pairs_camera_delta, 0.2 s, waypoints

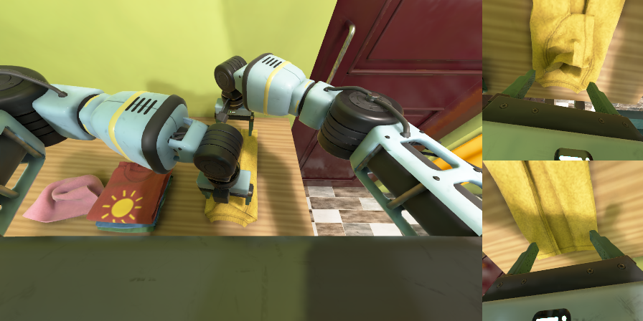R -22 -109 594, 1 56 83, -99 -9 7, 100. L -37 101 442, 0 56 83, 99 14 -9, 100. Base. Head 0 56. Camera 487, 0 -56 -83

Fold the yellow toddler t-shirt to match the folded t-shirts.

R: position x=+7 y=-3 z=-5 rotation rx=+0.0 ry=+3.4 rz=+5.1 grip=-40 | L: position x=-10 y=-18 z=+4 rotation rx=+0.0 ry=+4.0 rz=+5.9 grip=-38 | base forward=+0 left=+0 turn_left=+0.0 | head pan=+0.0 tilt=-0.1
